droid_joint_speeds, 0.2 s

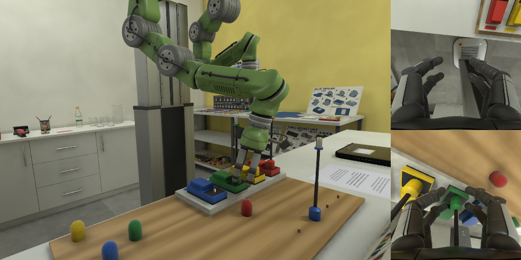R joints -11 -15 56 39 139 114 -141, 400 -148 818, -23 -11 -97, 42 -91 0, 35, tips 19 -26 146, 18 25 146, -18 26 147, -18 -26 147. L joints -8 -63 48 125 55 -142 151, 221 180 993, 0 0 -100, -4 -100 0, 49, tips 18 33 147, 18 -32 147, -18 -32 147, -18 32 147. Torso joints 836. Base. Camera 727 -676 1057, -68 71 -17, 72 69 -3

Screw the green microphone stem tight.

[0.00, 0.00, 0.01, 0.00, 0.00, 0.01, 0.01, 0.79, 0.000, 0.015, 0.000, 0.000, -0.025, 0.001, 0.000, -0.018, 0.000, 0.000, 0.018, 0.000, 0.00, 0.00, 0.00, 0.00, 0.00, 0.00, 0.00, 0.61, 0.000, 0.000, 0.000, 0.000, 0.000, 0.000, 0.000, 0.000, 0.000, 0.000, 0.000, 0.000, 0.000, 0.000, 0.000, 0.00]
